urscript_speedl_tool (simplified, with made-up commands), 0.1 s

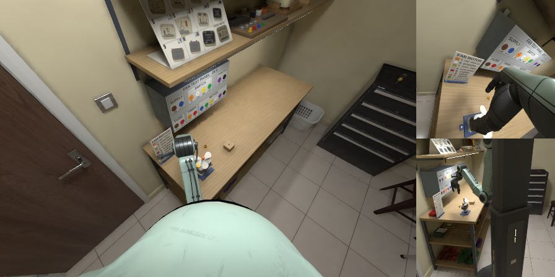R -124 689 438, 0 100 -1, -18 1 98, 52, tips 20 6 149, 20 102 150, 8 53 90, -13 49 80. Base. Head 5 52. Camera 978, 0 79 61, 100 0 0

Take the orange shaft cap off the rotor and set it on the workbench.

speedl(in_tool([-0.156, 0.085, 0.025, -0.01, 0.00, -0.65]), a=5)
rq_move(167)
set_thumb([0.000, 0.034, -0.001])
set_index([0.000, 0.000, 0.000])
set_middle([0.000, 0.000, 0.000])
set_ring([0.000, 0.000, 0.000])
set_base([0.000, 0.000, 0.00])
set_head([0.00, 0.00])
